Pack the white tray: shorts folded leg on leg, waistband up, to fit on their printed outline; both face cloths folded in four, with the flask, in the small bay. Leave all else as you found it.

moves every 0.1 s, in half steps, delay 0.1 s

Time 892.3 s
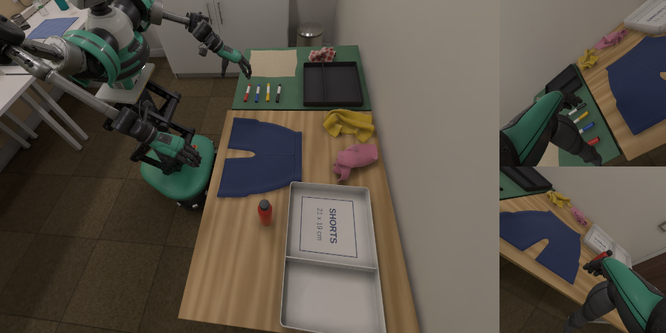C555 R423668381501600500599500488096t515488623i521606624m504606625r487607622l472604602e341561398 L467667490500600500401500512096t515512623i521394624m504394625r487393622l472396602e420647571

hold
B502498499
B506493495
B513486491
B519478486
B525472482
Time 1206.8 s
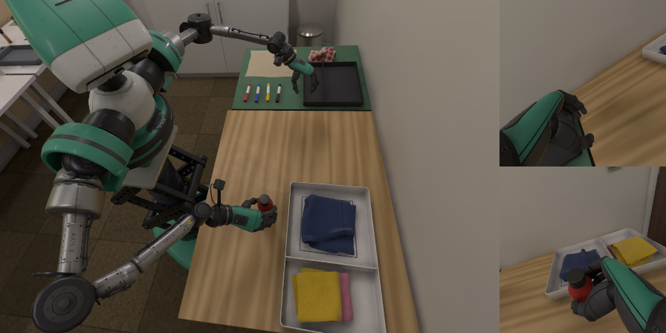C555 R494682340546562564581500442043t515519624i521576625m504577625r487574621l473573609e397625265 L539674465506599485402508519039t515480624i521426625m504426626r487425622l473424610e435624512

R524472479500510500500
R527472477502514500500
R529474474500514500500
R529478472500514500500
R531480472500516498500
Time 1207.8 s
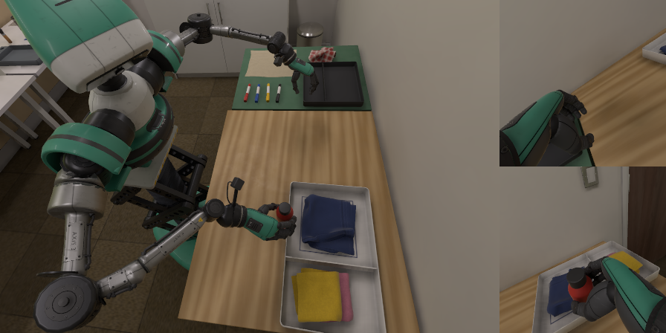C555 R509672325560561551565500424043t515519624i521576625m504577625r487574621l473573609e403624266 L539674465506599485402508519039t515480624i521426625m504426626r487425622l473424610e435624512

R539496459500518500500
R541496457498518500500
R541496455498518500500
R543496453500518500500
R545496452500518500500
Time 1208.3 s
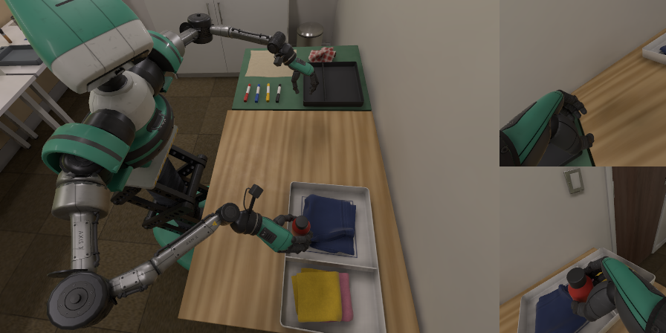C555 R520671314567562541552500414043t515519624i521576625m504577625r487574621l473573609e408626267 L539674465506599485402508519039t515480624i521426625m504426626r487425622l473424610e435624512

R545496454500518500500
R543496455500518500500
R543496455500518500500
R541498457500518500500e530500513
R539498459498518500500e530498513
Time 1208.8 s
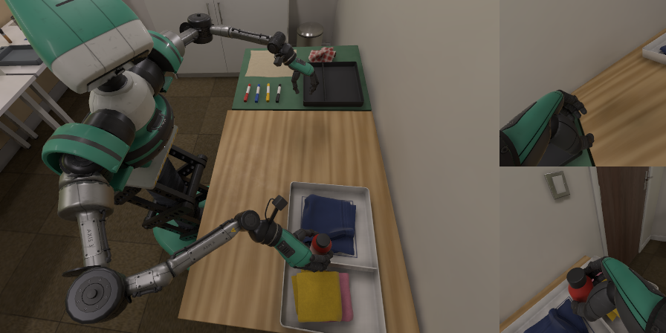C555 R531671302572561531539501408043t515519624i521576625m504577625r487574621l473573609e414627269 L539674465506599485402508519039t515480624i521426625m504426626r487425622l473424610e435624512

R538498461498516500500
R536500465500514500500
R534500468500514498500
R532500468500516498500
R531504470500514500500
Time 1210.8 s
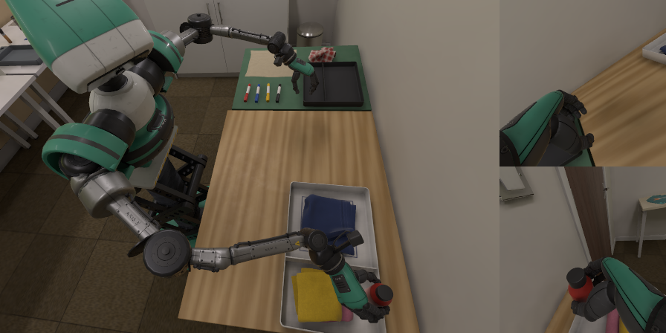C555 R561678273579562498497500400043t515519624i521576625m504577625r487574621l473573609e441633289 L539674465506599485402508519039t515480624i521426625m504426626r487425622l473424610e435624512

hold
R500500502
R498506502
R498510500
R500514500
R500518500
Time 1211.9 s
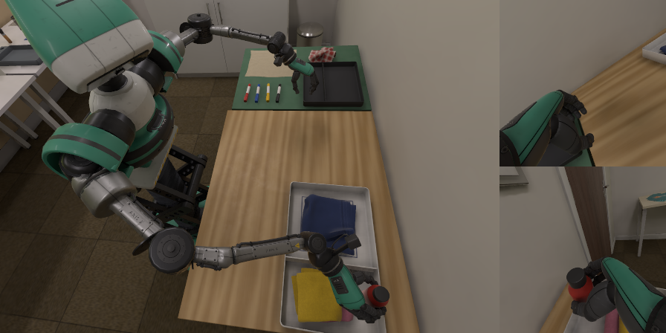C555 R561685273579562498497500400043t515519624i521576625m504577625r487574621l473573609e442637292 L539674465506599485402508519039t515480624i521426625m504426626r487425622l473424610e435624512

R500522502e505502509
R498522500
R500518500
R500518500
R500514500
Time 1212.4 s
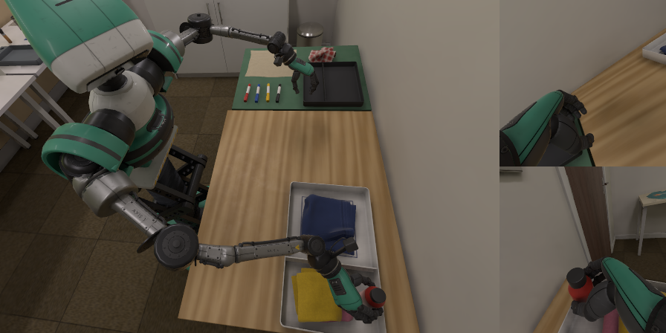C555 R561690274579561498497501400043t515519624i521576625m504577625r487574621l473573609e443638294 L539674465506599485402508519039t515480624i521426625m504426626r487425622l473424610e435624512

hold
hold
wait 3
R500500500
R500502500
R498504500
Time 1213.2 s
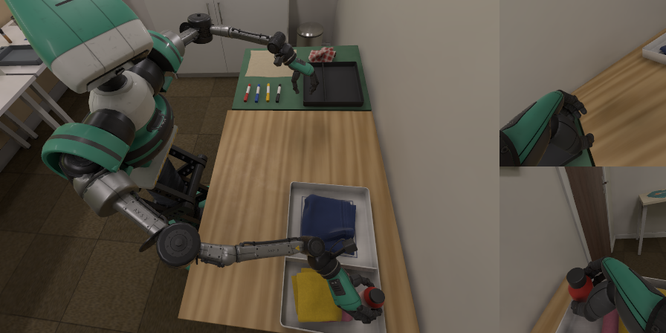C555 R562693274579562498497501400043t515519624i521576625m504577625r487574621l473573609e444639295 L539674465506599485402508519039t515480624i521426625m504426626r487425622l473424610e435624512

R498504500
R500504500
R500506500
R498506500
R498506500
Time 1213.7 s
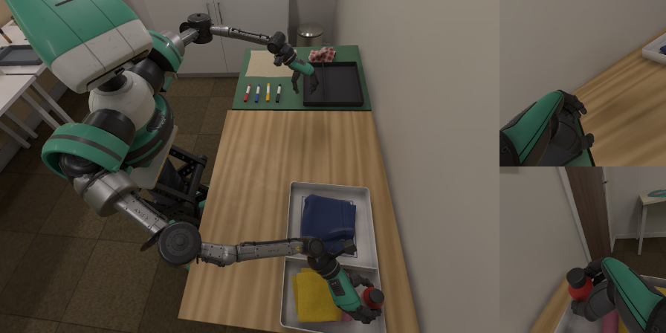C555 R561694274579562498497500400043t515519624i521576625m504577625r487574621l473573609e444639296 L539674465506599485402508519039t515480624i521426625m504426626r487425622l473424610e435624512

R500504500
R500506500
R498498498t501521496i499488498r501497500
R498498498
hold
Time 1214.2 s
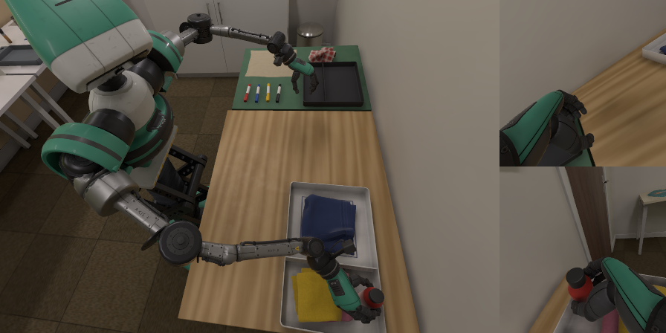C555 R561694274579562498497500400043t515519624i521576625m504577625r488574622l473573609e444639296 L539674465506599485402508519039t515480624i521426625m504426626r487425622l473424610e435624512

hold
hold
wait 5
Rt500517497i499491499m500492498
R500500500t500514498i499493499m500493498
Rt500507499i500496499m500496499r500499500
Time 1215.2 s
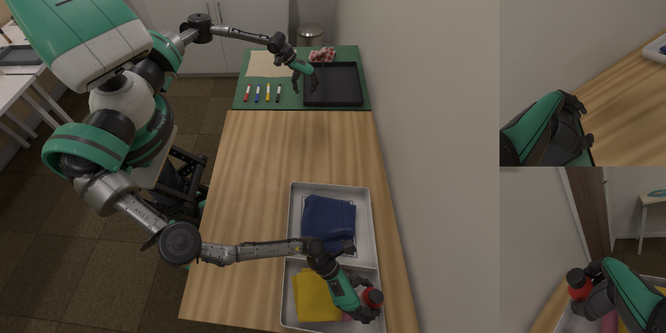C555 R561694274579562498497500400043t515518625i521576626m504577625r488573622l473573609e444640296 L539674465506599485402508519039t515480624i521426625m504426626r487425622l473424610e435624512

Rt500501500i501500500m501500500r500501500
Rt500500499i500501500m500501500l500501500
Rt500499500i500502500m500502500r500502500l500502500
Rt500499500i500502500m500503500r500503500l500503500
Rt500498500i500503500m500503500r500503500l500504500
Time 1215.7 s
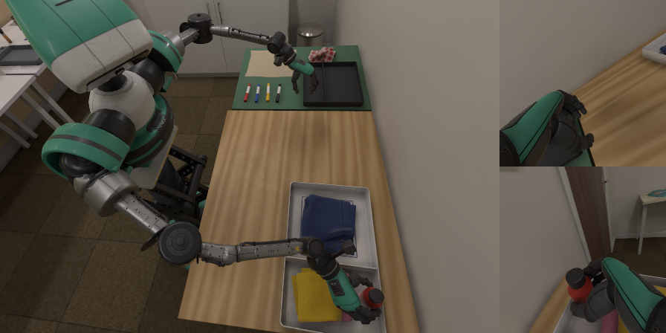C555 R561694274579562498497500400048t515516624i521578625m504579625r488575622l473575609e444640296 L539674465506599485402508519039t515480624i521426625m504426626r487425622l473424610e435624512

Rt500497500i500503500m500503500r500504500l500504500
Rm500501500
Rt500498500r500504500l500505500
Rm500499500
Rt500495500i500505500m500504500r500507500l500509500
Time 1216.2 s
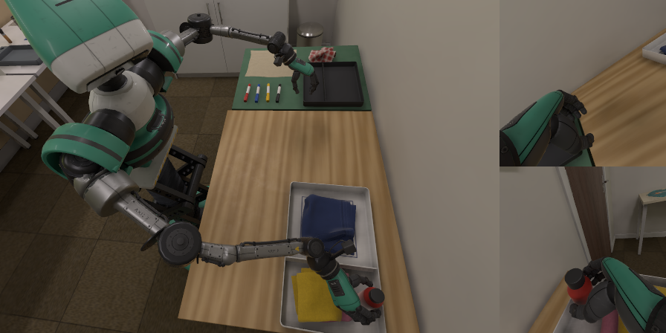C555 R561694274579562498497501400053t515513624i521581625m504581625r488581622l473582609e444640296 L539674465506599485402508519039t515480624i521426625m504426626r487425622l473424610e435624512

Rt500494500i500507500m500506500r500507500l500506500
hold
Rl500502499
hold
hold
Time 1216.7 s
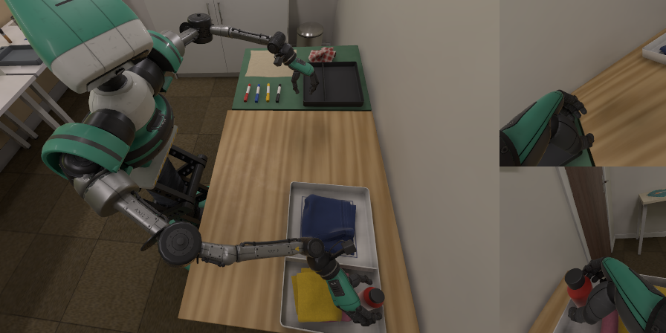C555 R561694274579562498497501400065t515507624i521587625m504587625r488588622l473589609e444640296 L539674465506599485402508519039t515480624i521426625m504426626r487425622l473424610e435624512

Rt500497500i500502500m500503500r500503500l500501500
R498498500
R496496500t500495500i500504500m500505500r500505500l500502500
R494494501m500503500l500503499
R492492501i500503500l500504499
R490490499m500501500
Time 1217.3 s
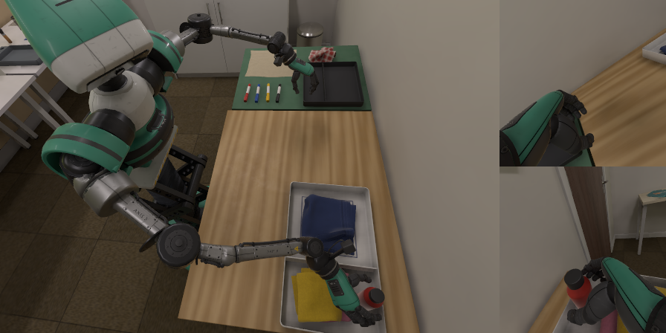C555 R561694274579562498497500400075t515502624i521592625m504592625r488593622l473592608e443639294 L539674465506599485402508519039t515480624i521426625m504426626r487425622l473424610e435624512

R488488497t500499500
R484484500
R482480500
R480478500
R478478501t500499500i500501500m500501500r500501500l499502499
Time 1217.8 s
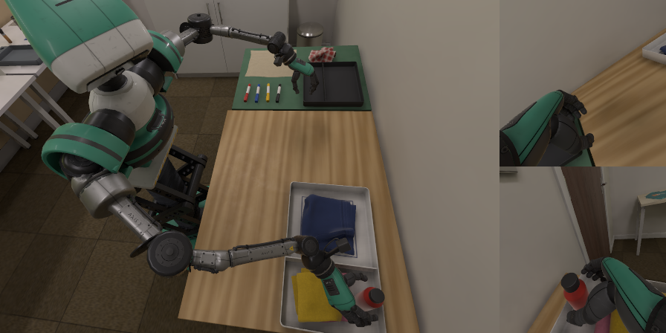C555 R557690274579561498497500400077t515501624i521593626m504593625r488593622l473593608e438637288 L539674465506599485402508519039t515480624i521426625m504426626r487425622l473424610e435624512

R478476501
R478476501t500499500i500501500m500501500r500501500l499503499
R480478500m500501500
R482480500
R484484500
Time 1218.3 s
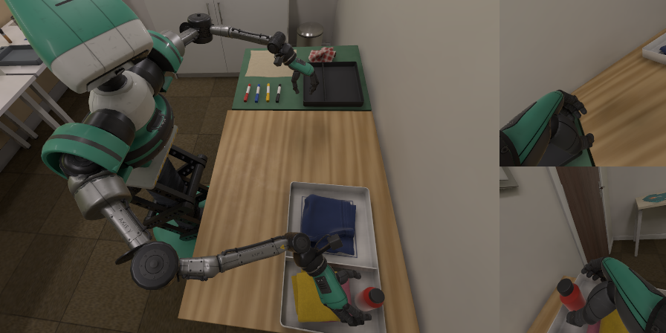C555 R551684274579561498497500400079t515500624i521594626m504594625r488594622l472594607e434635283 L539674465506599485402508519039t515480624i521426625m504426626r487425622l473424610e435624512

R490488501
R496494500
hold
hold
hold
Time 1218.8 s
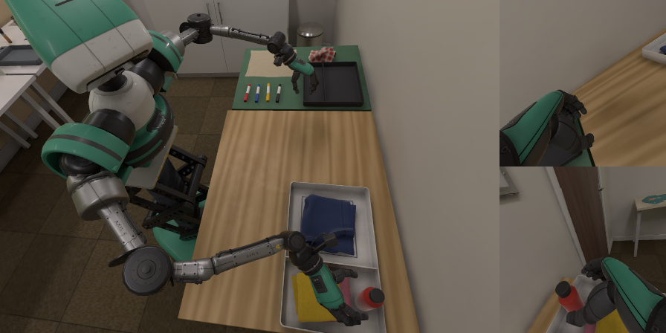C555 R549682274579562498497501400079t515500624i521594626m504594625r488594622l472596607e432634281 L539674465506599485402508519039t515480624i521426625m504426626r487425622l473424610e435624512

R492494501500496502500t500499500i500502500m500501500r500502500l500501500 L494498501t500503500i500498500m500497500r500497500l500497500
R484488502499490506500t500498500i500503500m500502500r500503500l500502499 L488498499i500497500
R478480503499486508500t500498500m500502500 L484498500t500504500i500496500m500496500r500496500l500496500
R476478505499484508500t500498500i500502500m500503500r500502500e473474473 L482498502i500498500m500498500r500498500
R472476505499482508500m500502500 L482498500t500505500i500496500m500496500r500496500l500496500
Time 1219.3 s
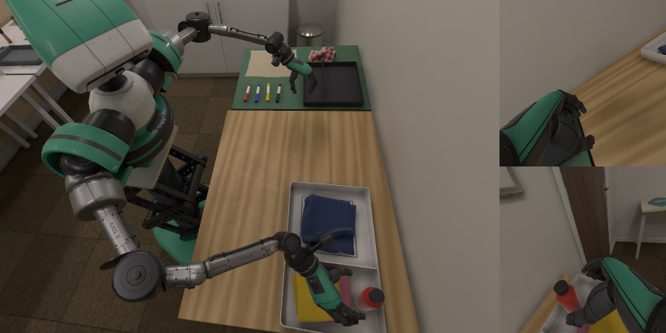C555 R545678275576565504506500400084t515497624i521597626m504596625r488597622l473596607e427631276 L536673465506599485402509519047t515484624i521422625m504422626r487422622l472420610e433622514

R470476504499480510500t500498500i500502500m500502500r500502500l500503499 L480498500t500502500i500498500m500498500r500498500l500498500
R470474504499480510500i500501500 L480498500t501505500i500495500m500495500r500495500l500495500
R470472504497480510500t500498500i500502500m500502500r500502500l500503499 L478498501t501502500i500498500m501498500r500498500l500498500
R468474504497478510500i500501500 L476498501t500505500i500495500m501495500r500495500l501497500
R468476504497478510500t500498500i500501500m500502500r500502500l500502499 L474498501t500502500i500498500m500499500r500498500l500499500
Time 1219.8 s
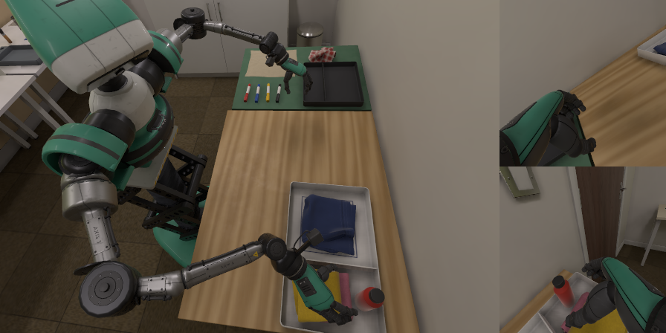C555 R537672276567572516524499403090t515495624i521600625m504599625r488599622l473599605e417625270 L531673465506599485402509519057t515489624i521418626m504417626r487417622l472415610e429619516

R468480504497480510500 L474498501t500505500i500495500m500495500r500495500l501498500
R470482506497480510500i500501500 L474498501t500502500i500498500m500498500r500498500l500498500
R472486505497480510500m500501500 L474498499t500506500i500494500m500494500r500494500l500495499
R472488505497480510500t500499500m500501500r500501500 L474498499t500502500i500498500m500498500r500498500l500497499
R470488506495480511500 L474498501t500506500i500494500m500494500r500495500l500495498
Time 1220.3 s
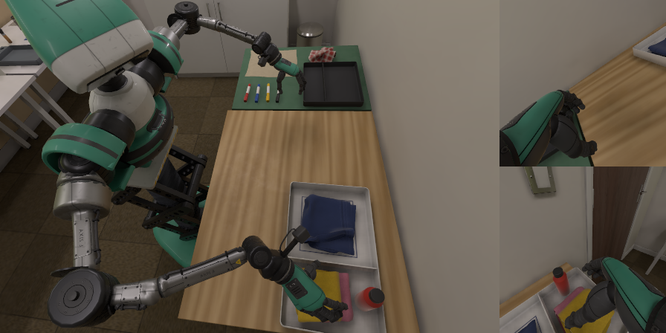C555 R529668278556579525542500409093t515493624i521601625m504601625r488601622l472601604e409621267 L524673465506599485402509519069t515495624i521411626m504411626r487410622l473410609e423614517

R470488506493480509500i500501500m500501500r500501500l500501500 L474496501t500502500i500498500m500498500r500498500l500497499
R471488508491478509500 L474496501t500506500i500495500m500495500r500495500l499494498
R468490506491478511500m500501500r500501500 L474498501t500503500i500498500m500498500r501498500l499496499
R469490508489478511500 L474498499t500506500i500495500m500495500r501495500l500495498
R469488508489476509500t500499500m500501500l500501500 L474498501t500502500i500498500m500497500r500497500l500498499
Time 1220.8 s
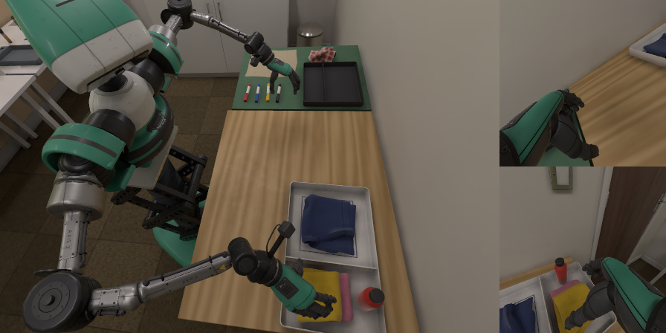C555 R520666280543585528559497419095t515492624i521602625m504602625r488602622l472601604e401618265 L517672466506599485402509519080t515501624i521406626m504406626r488406622l472405607e418608518

R469488508489476509500 L476498501t500505500i500495500m500495500r500494500l500496498
R467490508489476509500i500501500m500501500r500501500 L478498501t500502500i499497500r500497500
R467492508487476510500 L478498501t500505500i499495500m500495500r500495500l500496498
R469492510487476510500t500499500m500501500 L480498500t500503500i500498500r500498500
R469490510487476510500 L482498500t500504499i500496499m500495499r500495500l500496498
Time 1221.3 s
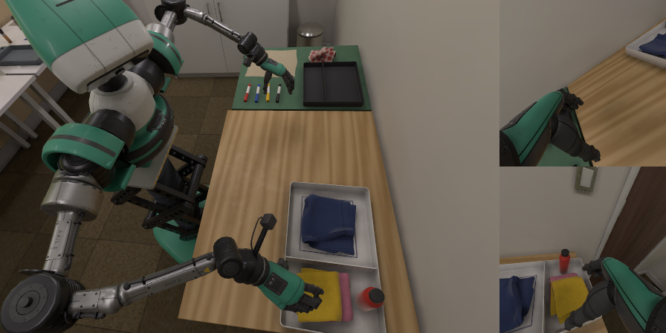C555 R511663282530592526575494434096t515491624i522603625m504603625r488603622l473601604e395616264 L511671466506599485402509519094t515508624i521399626m504399626r488399622l472399604e413603518

R469490508485476510500i500501500m500501500r500501500l499502499 L484498500
R469492508485478508500 L484498502t500504499i500496499m500496500r500495500l500497498
R469494510487478508500m500501500 L486498502m500497500
R469494510487476510500t500499500l500501499 L492500499
R471492510487476510500m500501500r500501500l500501499
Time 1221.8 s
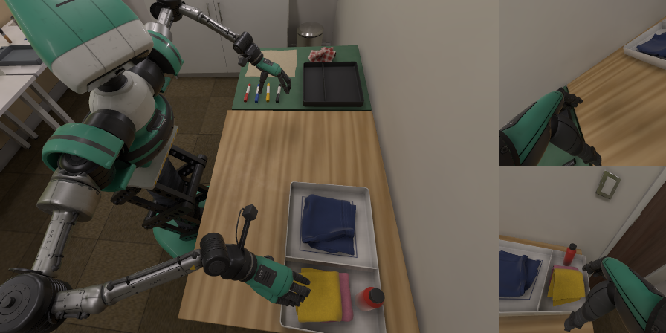C555 R502662284517597519588493453096t515490624i521602625m504604625r488604622l472602604e389614263 L508671466506599485402509519096t515512623i521395624m504394625r487393622l473398604e410601518

R473492509487478508500i500502499
R473494507487480508500t500499500m500501500r500501500
R473494509487480508500l499504498
R473494509489480507500i500504499m500501500r500501500
R475494507489482507500
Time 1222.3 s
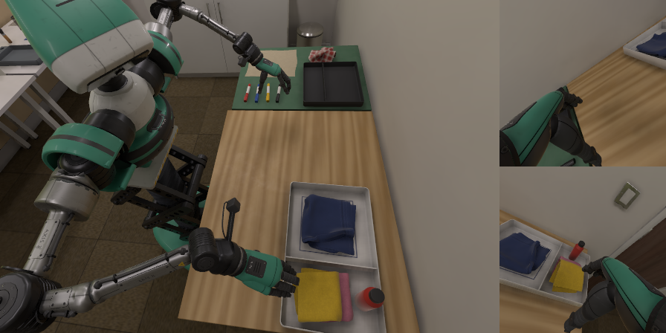C555 R494660287508599509596495471096t515489623i521601626m504605626r487605622l472603603e385613264 L508671466506599485402509519096t515512623i521395624m504394625r487393622l473399604e410601518

R477494507491484507500t500499500m500501500
R479494507491484507500i500503499
R481496506491484507500r500501500
R483496506493486505500
R485496506495488505500
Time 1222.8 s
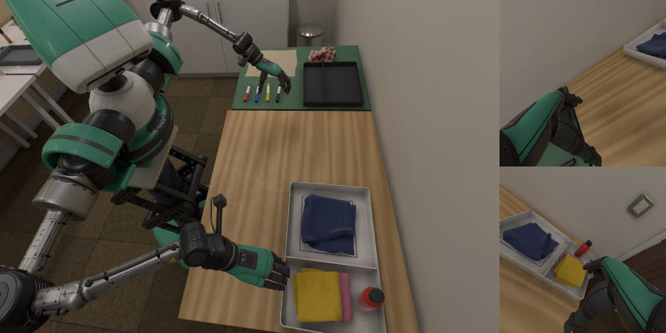C555 R489659288501600501599499486096t515488623i521606624m504606626r487607622l472604603e383613264 L508671466506599485402509519096t515512623i521395624m504394625r487393622l473399604e410601518

R490498503
hold
hold
hold
hold
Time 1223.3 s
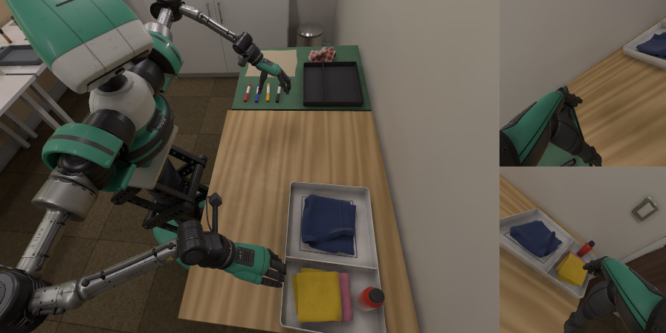C555 R487659288500600500599500488096t515488623i521606624m504606626r487607622l472604603e382612264 L508671466506599485402509519096t515512623i521395624m504394625r487393622l473399604e410601518

hold
hold
hold
hold
hold
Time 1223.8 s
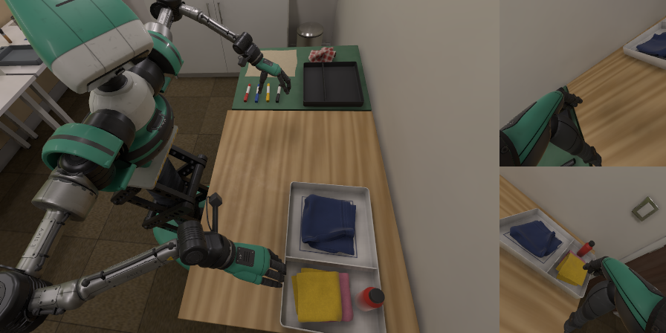C555 R487659288500600500599500488096t515488623i521606624m504606626r487607622l472604603e382612264 L508671466506599485402509519096t515512623i521395624m504394625r487393622l473399604e410601518

done
